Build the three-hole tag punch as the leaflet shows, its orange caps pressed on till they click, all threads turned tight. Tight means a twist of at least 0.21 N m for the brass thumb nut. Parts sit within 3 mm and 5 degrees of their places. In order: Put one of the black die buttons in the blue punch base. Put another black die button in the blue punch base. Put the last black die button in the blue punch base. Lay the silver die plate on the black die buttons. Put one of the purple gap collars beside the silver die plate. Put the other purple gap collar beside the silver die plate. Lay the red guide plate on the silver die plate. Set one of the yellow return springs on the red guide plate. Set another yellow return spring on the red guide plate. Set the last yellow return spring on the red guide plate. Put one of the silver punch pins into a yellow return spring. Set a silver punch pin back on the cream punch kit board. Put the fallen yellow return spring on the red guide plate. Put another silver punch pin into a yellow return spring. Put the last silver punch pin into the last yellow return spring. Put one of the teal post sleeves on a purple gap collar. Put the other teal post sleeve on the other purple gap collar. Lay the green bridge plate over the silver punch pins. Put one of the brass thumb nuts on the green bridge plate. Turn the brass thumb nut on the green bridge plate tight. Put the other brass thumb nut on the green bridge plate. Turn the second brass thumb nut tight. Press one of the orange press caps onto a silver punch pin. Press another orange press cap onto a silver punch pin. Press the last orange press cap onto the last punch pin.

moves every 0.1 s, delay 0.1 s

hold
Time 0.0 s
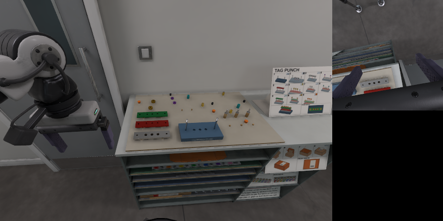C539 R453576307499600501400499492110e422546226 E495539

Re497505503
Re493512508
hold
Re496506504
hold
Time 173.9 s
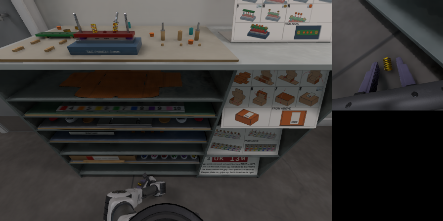C542 R454763347433567533545500590022e459651287 E500542

hold
hold
hold
R500497499
R501493498
R503487496e489496492
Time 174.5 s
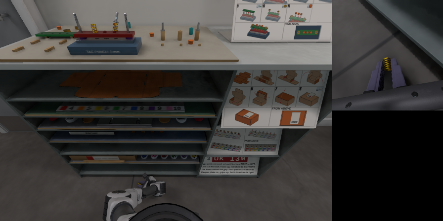C542 R454761346433567533545500590015e458650286 E500542

R507482493500500499500e485495490
R515475490499499498500e482494488
R522470487498498497500e482493487
R529467484498497495500e484493488
R535466482497497494500
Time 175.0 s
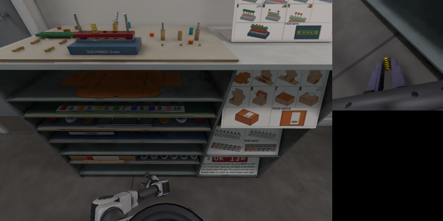C542 R463748340437571530543500590015e449647280 E500542

R538465481497497493500
R539464481497496493500
R539463481497496493500
R539463483497496493500
R539462485497496493500e501500503
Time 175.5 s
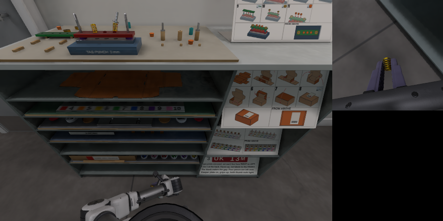C542 R484729330445580523537499593015e445645277 E500542

R539461486496496493500
R538460488497496493500
R538460489497496493500e510505507
R539460490497496493500e513507509
R539459490497496492500e515506514
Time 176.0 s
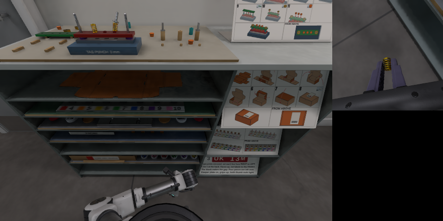C542 R504708324455588515531500595015e448647280 E500542

R538460490497496492500e511492531
R538460489497496493500e508476550
R538460489497496493500e511468556
R538460489497496492500e515470551
R538459490498496492500e519474543
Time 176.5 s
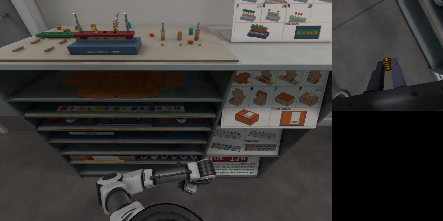C542 R525686318467594508524500597015e455636302 E500542

R538459490498496492500e522475539
R535458492498496492500e522469538
R530456494498496493500e519462537
R523453497498496493500e513453534
R517450500498495493500e506445529
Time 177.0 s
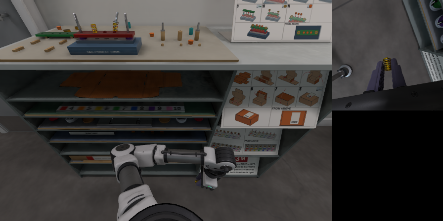C542 R542663314480598504517499598015e465618322 E500542

R511447503498495494500e500438523
R508445505499495494500e496429517
R506445506499495494500e493427509
R506445506499495494500
R506445506499495495500
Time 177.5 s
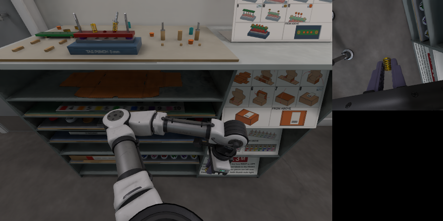C542 R547633316491600502509499600015e463585330 E500542

R505447506499495495500e494452495
R505450506499496495500e492441491
R504457505500496496500e493454490
R503470504500497497500e496478494
R502481503500498498500e498491497
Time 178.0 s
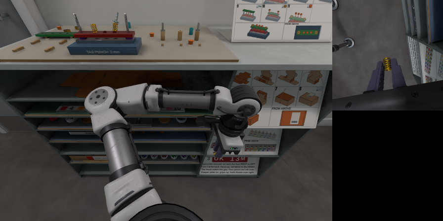C542 R549609318499600501502500600015e461564326 E500542

R501491502e499497499
Re500499500
hold
hold
hold
R500498500
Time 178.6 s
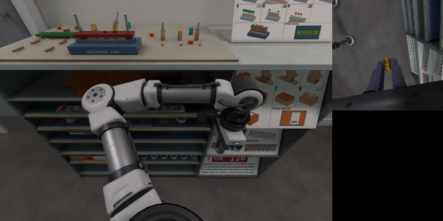C542 R550607318500600500501500600015e461563326 E500542

R500495500e499495500
R500492500e499491500
R500489500e499488500
R500486500e500486500
R500482500e500483500
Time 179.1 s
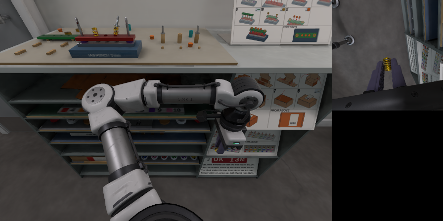C542 R550607318500600500501500600015e461562326 E500542

R500479500e500481500
R500477500e500479500
R500476500e500477500
R500475500e500477500
R500478500e500478500
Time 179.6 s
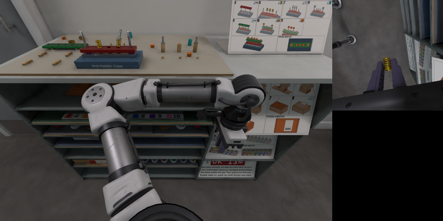C542 R550605318500600500501500600015e461561326 E500542

R500479500e500479500
R500479500e500479500
R500479500e500479500
R500479500e500479500
R500480500e500480500
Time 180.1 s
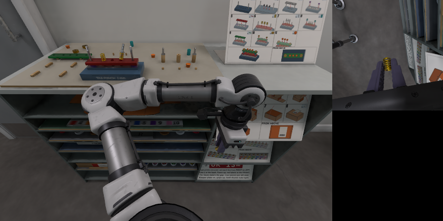C542 R550605318500600500501500600015e461561326 E500542

R500481500e500480500
R500479500e500479500
R500479500e500479500
R500480500e500480500
R500481500e500480500
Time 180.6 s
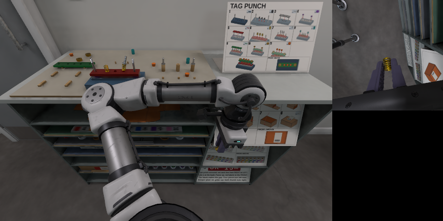C542 R550605318500600500501500600015e461561326 E500542

R500479500e500479500
R500478500e500479500
R500479500e500479500
R500480500e500479500
R500480500e500479500
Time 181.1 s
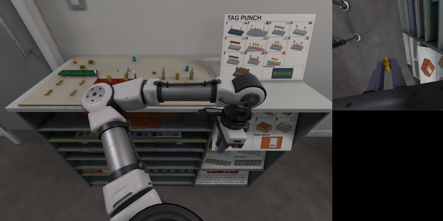C542 R550605318500600500501500600015e461561326 E500542

R500478500e500479500
R500478500e500479500
R500479500e500479500
R500481500e500480500
R500481500e500480500
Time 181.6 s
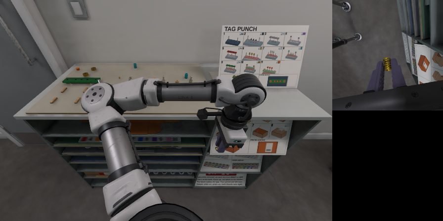C542 R550605318500600500501500600015e461561326 E500542

R500479500e500480500
R500479500e500480500
R500481500e500480500
R500480500e500480500
R500480500e500480500
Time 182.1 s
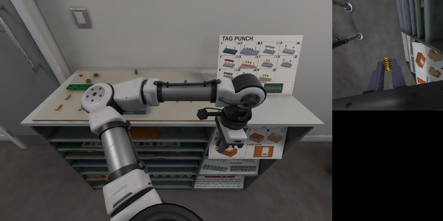C542 R550605318500600500501500600015e461561326 E500542

R500480500e500480500
R500481500e500480500
R500481500e500480500
R500480500e500480500
R500479500e500480500
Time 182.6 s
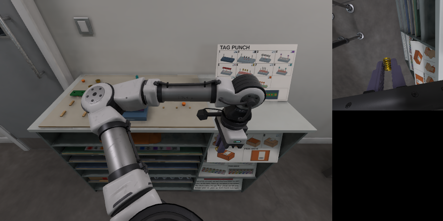C542 R550605318500600500501500600015e461561326 E500542

R500480500e500480500
R500479500e500480500
R500480500e500480500
R500481500e500480500
R500482500e499481500
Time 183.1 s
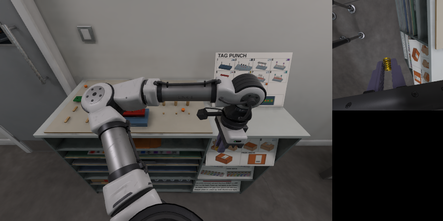C542 R550605318500600500501500600015e461561326 E500542

R500484500e499482500
R500488500e499485500
R500491500e499489500
R500494500e499493500
hold
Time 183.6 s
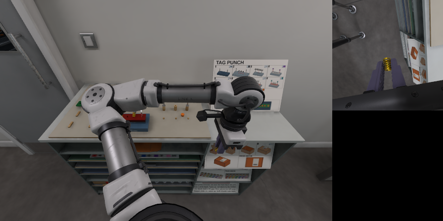C542 R550607318500600500501500600015e460563326 E500542

hold
hold
hold
hold
B503503500
B509509500
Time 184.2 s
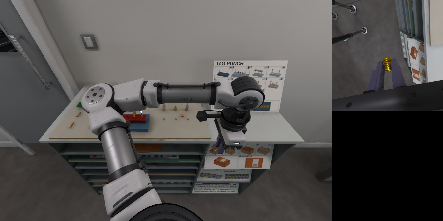C542 R549607318500600500501500600015e460563326 E500542

B516516500
B521521500
B526526500
B531531500
B535535500
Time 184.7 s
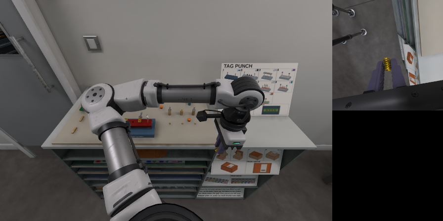C542 R549607318500600500501500600015e460563326 E500542

B538538500
B540540500
B541542500
R500500500 B542543500
B542542500
